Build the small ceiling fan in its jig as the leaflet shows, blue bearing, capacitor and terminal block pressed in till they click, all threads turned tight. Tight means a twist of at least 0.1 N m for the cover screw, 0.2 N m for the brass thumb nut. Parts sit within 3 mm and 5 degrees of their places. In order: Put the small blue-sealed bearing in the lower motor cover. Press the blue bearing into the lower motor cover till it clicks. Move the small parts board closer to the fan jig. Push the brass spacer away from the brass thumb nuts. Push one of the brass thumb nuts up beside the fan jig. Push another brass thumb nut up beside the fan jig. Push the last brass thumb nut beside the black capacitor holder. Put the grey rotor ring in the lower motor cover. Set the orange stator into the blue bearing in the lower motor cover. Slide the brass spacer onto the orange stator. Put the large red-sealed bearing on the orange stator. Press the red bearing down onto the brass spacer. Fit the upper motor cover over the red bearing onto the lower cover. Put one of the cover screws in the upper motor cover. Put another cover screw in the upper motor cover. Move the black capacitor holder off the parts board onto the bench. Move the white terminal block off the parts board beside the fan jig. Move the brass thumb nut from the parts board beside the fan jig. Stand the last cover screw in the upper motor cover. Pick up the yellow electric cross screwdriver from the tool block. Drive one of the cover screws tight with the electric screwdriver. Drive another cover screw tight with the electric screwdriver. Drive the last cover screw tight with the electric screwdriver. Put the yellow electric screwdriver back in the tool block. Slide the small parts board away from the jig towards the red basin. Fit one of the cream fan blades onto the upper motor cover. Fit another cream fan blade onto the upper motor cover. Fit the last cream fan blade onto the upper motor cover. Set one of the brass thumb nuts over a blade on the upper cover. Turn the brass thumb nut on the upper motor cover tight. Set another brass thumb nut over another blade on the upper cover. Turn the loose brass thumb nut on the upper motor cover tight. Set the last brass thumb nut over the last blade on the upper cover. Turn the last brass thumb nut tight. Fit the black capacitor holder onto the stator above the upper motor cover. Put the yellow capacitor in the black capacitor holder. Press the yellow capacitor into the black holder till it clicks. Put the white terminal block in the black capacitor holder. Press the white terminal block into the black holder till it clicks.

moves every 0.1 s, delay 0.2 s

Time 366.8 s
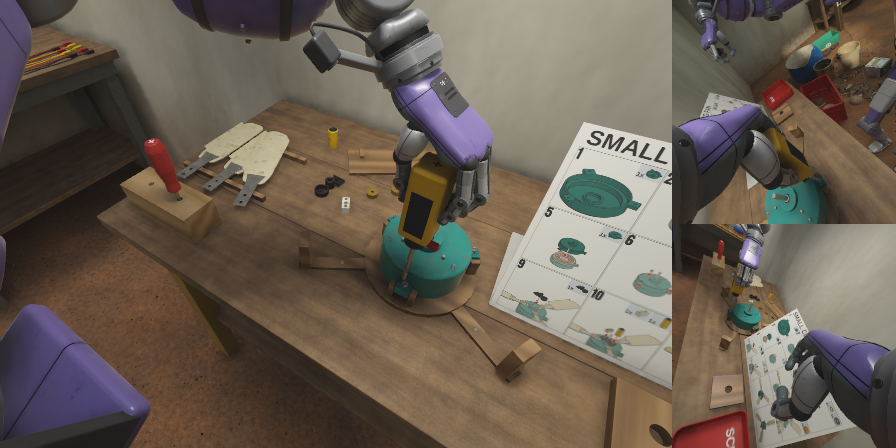C548 R615545260500600500467500595016t517525606i517569608m506544574r490540566e608535178 L524568317498600500416498554036t515480625i520429626m503429625r488434622e434508322 E532547

L501499500500466499500
L501498500500467500500e506473486
L501498500500466500500e506486493
L501499500500467500500e507499501
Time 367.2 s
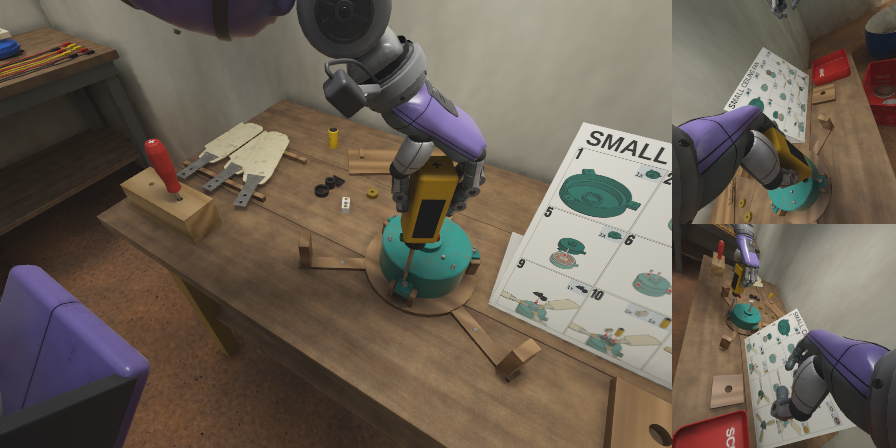C548 R615546260500600500467500595016t517525606i517569608m506544574r490540566e608535178 L524568317499600500400499498036t515480625i520429626m503429625r488434622e430495315 E532547

L501499501500463500500e509508508
L501500501500455500500e519514514
L501499502501447499500e532519518
L502498502501445499500e543520518
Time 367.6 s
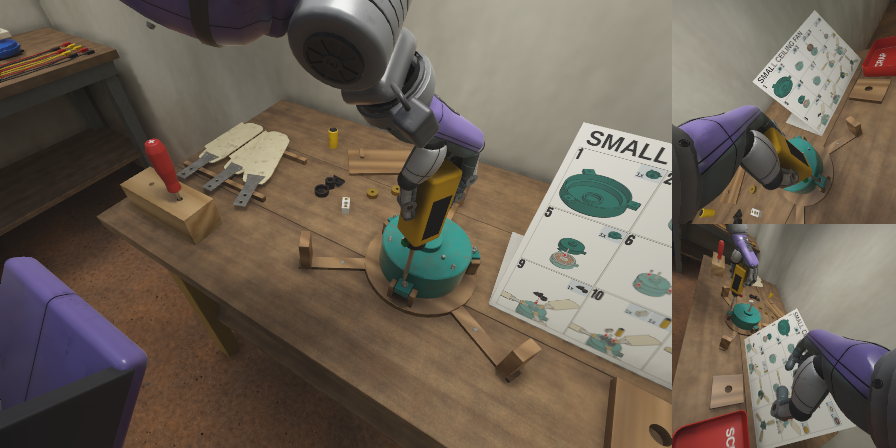C548 R615545260500600500467500595016t517525606i517569608m506544574r490540566e608535178 L524568317499600499412498452036t515480625i520429626m503429625r488434622e433493315 E532547

L501499501500444500500
L500500500500445500500
L500499500500449501500
L499499500500455501500e541492492
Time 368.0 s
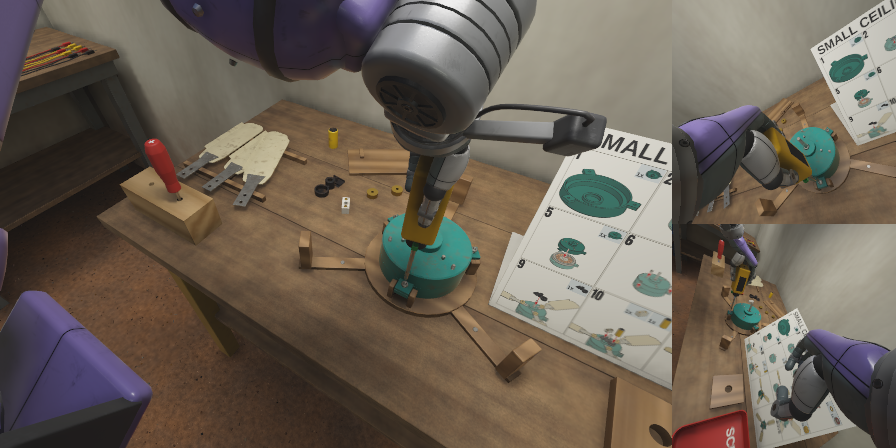C548 R615546260500600500468500595016t517525606i517569608m506544574r490540566e608535178 L525568317500600499471499404036t515480625i520429626m503429625r488434622e449499320 E532547

L499499500500467501500
L499499500501483500500t500474493
L499499500500495500500
hold
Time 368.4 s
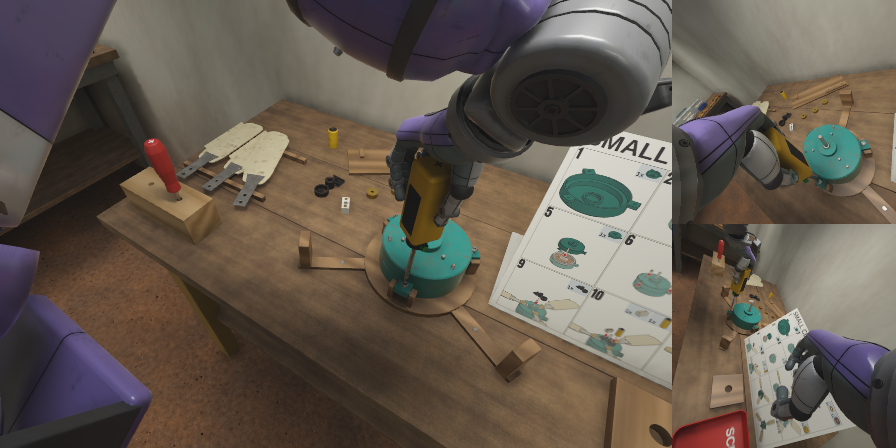C548 R615546260500600500467500595016t517525606i517569608m506544574r490540566e608535178 L524568318500600500533499406036t515480625i520429626m503429625r488434622e465496318 E532547

L500499500
hold
hold
hold
L500502500
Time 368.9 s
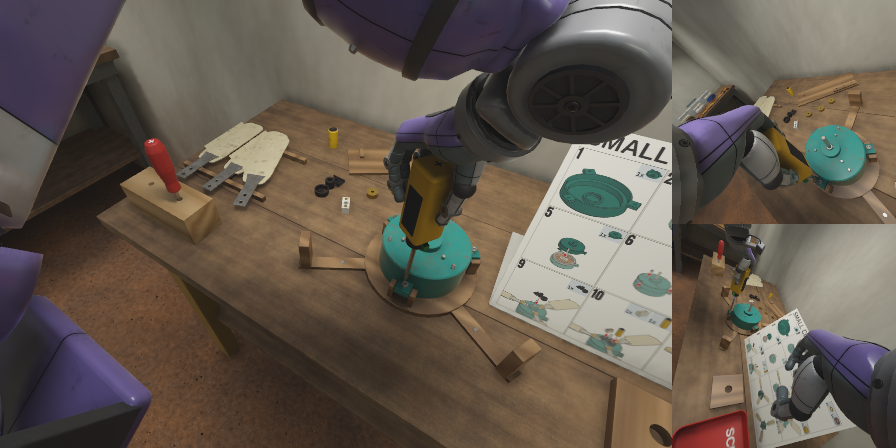C548 R615545260500600500467500595016t517525606i517569608m506544574r490540566e608535178 L524568318500600500537499407036t515480625i520429626m503429625r488434622e466496318 E532547

L500505500e502500500
L500507500e503501500
L501506500500502500500e500501501
L501504499499513500500e492502502
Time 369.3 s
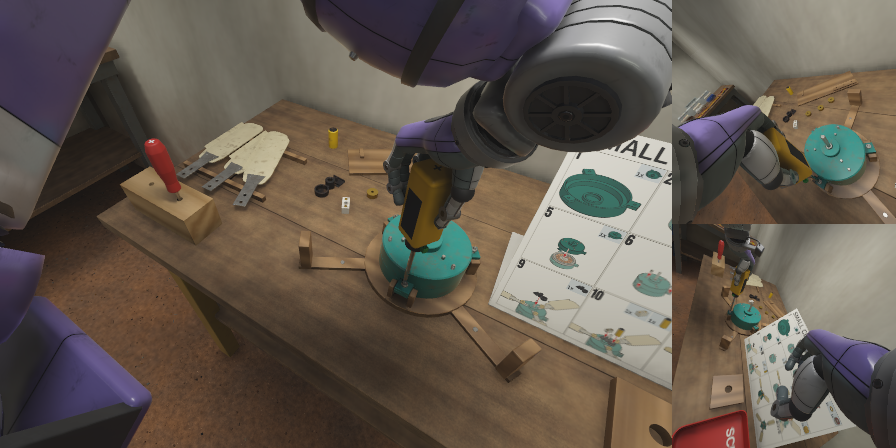C548 R615546260500600500468500595016t517525606i517569608m506544574r490540566e608535178 L524570318500600500537500407036t515480625i520429626m503429625r488434622e467497318 E532547

L500503499499527500500e479501504
L499502499500541500500t500472493i500516496
L499502499500549500500e454508507
L500502499499555500500
